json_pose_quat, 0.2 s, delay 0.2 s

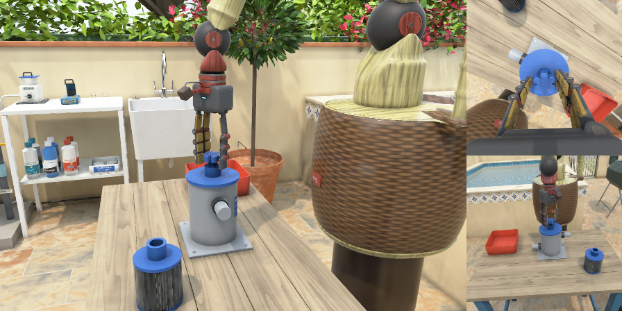R 469 -9 1018, 1 0 -100, 61 -79 1, 57. Camera 549 844 1291, -14 -94 -30, -99 15 0
{"arm": {"position": [0.469, -0.009, 1.018], "rotation": [0.004, 0.946, 0.325, 0.003], "gripper": 0.057}}

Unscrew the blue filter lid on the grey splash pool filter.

{"arm": {"gripper": 0.034}}
